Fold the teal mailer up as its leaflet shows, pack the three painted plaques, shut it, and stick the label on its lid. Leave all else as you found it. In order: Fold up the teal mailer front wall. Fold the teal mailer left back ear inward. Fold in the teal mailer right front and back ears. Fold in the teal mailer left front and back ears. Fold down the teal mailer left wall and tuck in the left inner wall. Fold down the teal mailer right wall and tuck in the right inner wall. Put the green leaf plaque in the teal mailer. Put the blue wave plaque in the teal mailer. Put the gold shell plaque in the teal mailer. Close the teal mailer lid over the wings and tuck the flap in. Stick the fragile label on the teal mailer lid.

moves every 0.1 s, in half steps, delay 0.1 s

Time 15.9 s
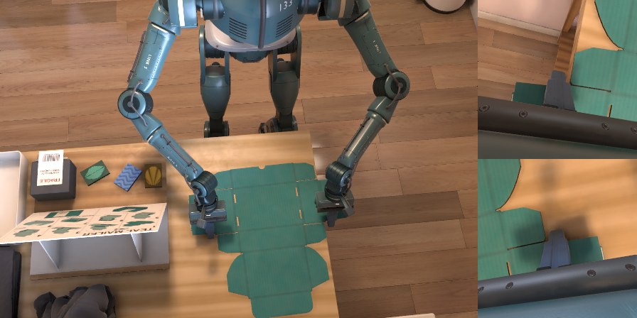C568 R484888338506587451401501489000e432820417 L579890349503589454400500494000e617820433

R493518602543500506500 L492502588538500503500
R492518605543500506500 L494502590538500503500
R492518607542500504500 L494502590533500502500
R494518604531498503500 L494502588521500501500
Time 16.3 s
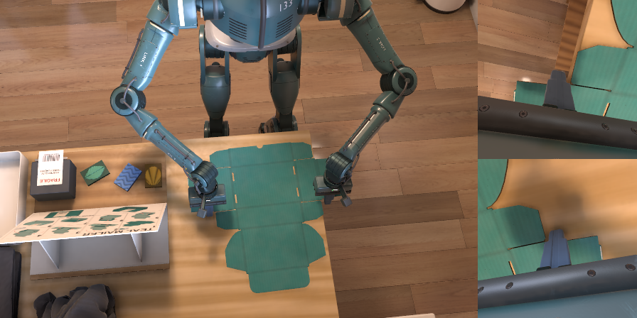C568 R482889357503597475401500490000e427818419 L578891368501598480400500494000e622818436

R492516598519498502500 L495500581508500500500
R493516584 L497500564
R495514565e479500515 L498498546
R497498540 L498484519e512488505
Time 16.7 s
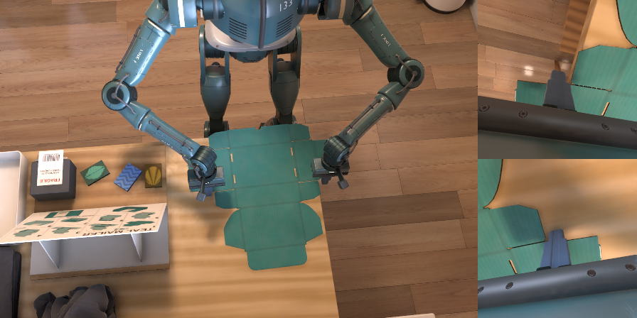C568 R481889372503598482401501489000e421818423 L577891384500599486400500494000e629818443

R499480521508504500540 L497470497502498501540e504482493
R501462520504516491540 L492466485506484509540
R504458542505532478540 L486470483511468520540
R508460570506552466540 L475474483518446531540
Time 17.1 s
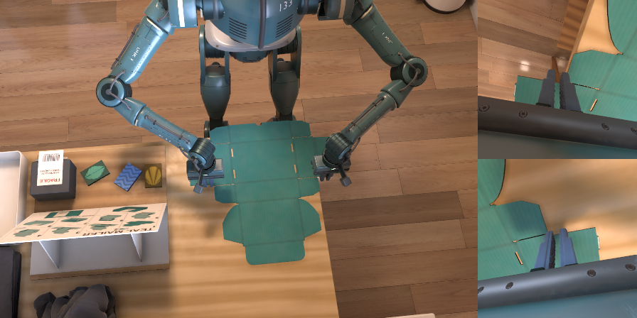C568 R482884379506599486400506498013e417816425 L575886384497599489401495485013e630816443

R515464591508566455540 L465476484524430540540
R519476598510568455539 L461482491526426539540
R525484597510562456500 L457490500527426535539
R535490595513558458500 L438498517530426532500e494522510
